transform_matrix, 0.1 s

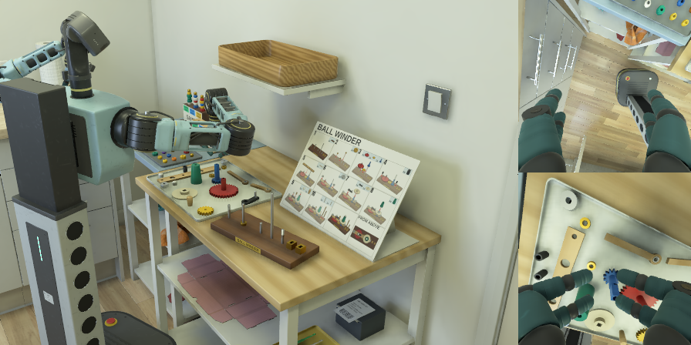R 487 -152 884, 1 -1 -100, 6 -100 1, 26, tips 19 -21 109, 19 21 109, -19 21 109, -19 -21 109. L 302 370 1046, 0 0 -100, 0 -100 0, 112, tips 19 66 131, 19 -66 131, -19 -66 131, -19 66 131. Base. Camera -925 -1338 1620, 75 53 -40, 58 -81 0
right matrix: 0.998 0.064 0.008 0.487 0.064 -0.998 -0.005 -0.152 0.007 0.006 -1.000 0.884; gripper: 0.026; thumb: 0.019 -0.021 0.109; index: 0.019 0.021 0.109; middle: -0.019 0.021 0.109; ring: -0.019 -0.021 0.109
left matrix: 1.000 0.000 -0.001 0.302 0.000 -1.000 0.000 0.370 -0.001 0.000 -1.000 1.046; gripper: 0.112; thumb: 0.019 0.066 0.131; index: 0.019 -0.066 0.131; middle: -0.019 -0.066 0.131; ring: -0.019 0.066 0.131
base: 0.000 0.000 0.000

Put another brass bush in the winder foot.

right matrix: 1.000 0.020 0.010 0.499 0.020 -1.000 -0.004 -0.130 0.010 0.004 -1.000 0.850; gripper: 0.025; middle: -0.019 0.020 0.109; ring: -0.019 -0.022 0.109
left matrix: 1.000 0.000 0.000 0.302 0.000 -1.000 0.000 0.371 0.000 0.000 -1.000 1.046
